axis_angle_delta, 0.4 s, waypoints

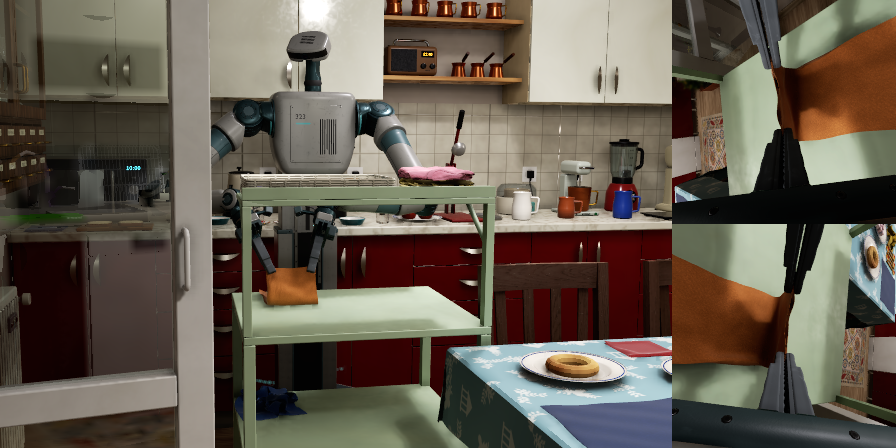R 617 -222 902, 56 35 -75, 80 0 60, 2. L 615 -102 901, 57 -31 -76, -80 0 -60, 2. Base. Camera 2793 -467 1301, -97 20 -12, 20 98 1

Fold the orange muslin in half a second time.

right position: -5.4 -0.1 -1.8; rotation: 0.19 -0.98 0.06 1.6; gripper: 0.0
left position: -5.3 -0.1 -1.7; rotation: 0.19 -0.98 0.01 1.6; gripper: 0.0
base: 0.0 0.0 0.0
